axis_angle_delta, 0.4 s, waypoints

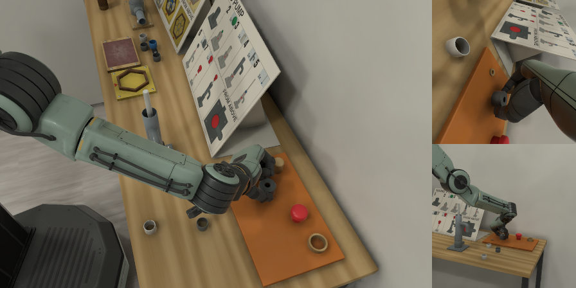R 769 23 37, 61 5 -79, -8 100 0, 22, tips 20 27 149, 20 83 151, 8 52 89, -13 49 80. Base. Camera 668 -426 745, -2 63 -78, 100 4 0

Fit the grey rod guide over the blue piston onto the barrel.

position: -1.7 0.5 2.4; gripper: 0.4; thumb: 0.1 1.4 -0.3; index: 0.2 -1.3 -0.4; middle: 0.0 0.0 -0.7; ring: 0.0 0.0 -0.6
base: 0.0 0.0 0.0
